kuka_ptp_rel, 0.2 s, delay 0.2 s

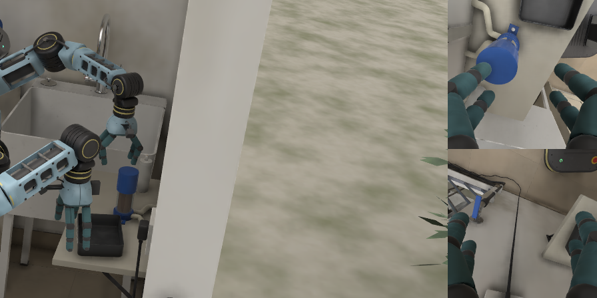R joints 83 115 -50 133 -63 112 115, 245 -403 1045, 0 0 -100, 0 100 0, 112, tips 19 -66 131, 19 66 131, -19 66 131, -19 -66 131. L joints 125 4 -107 75 -53 87 -117, 454 -39 1042, -1 0 -100, -100 3 1, 68, tips 19 42 131, 19 -42 132, -19 -42 132, -19 42 132. Torso joints 623. Base. Camera -116 -1749 1913, 43 81 -40, 90 -39 17

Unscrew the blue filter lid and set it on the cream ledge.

R: PTP_REL {A1 0.06, A2 0.01, A3 0.13, A4 0.14, A5 0.13, A6 0.07, A7 0.16}
L: PTP_REL {A1 0.08, A2 0.20, A3 0.02, A4 0.29, A5 0.00, A6 -0.06, A7 0.08}
L: GRIP(67.7)
SET_base({forward 3.6, left -0.2, turn_left -0.02})
